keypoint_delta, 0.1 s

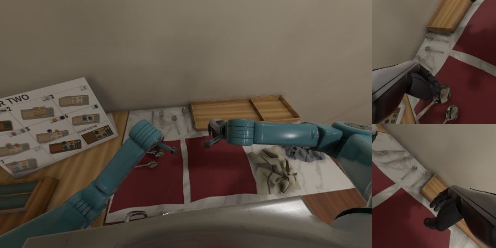R 120 475 291, 0 100 0, -11 0 99, 30, tips 15 24 124, 21 69 126, 4 69 125. L -122 500 248, -17 97 -18, -5 -20 -98, 0, tips 16 -44 122, 21 -54 124, 5 -56 125. Base. Camera 1402, 0 79 61, 100 0 0

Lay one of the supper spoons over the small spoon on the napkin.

R500500500500499496499499505t500500500i500500500m500500500 L510500496505500495500500495t502490496i500507497m500503499 B500500500
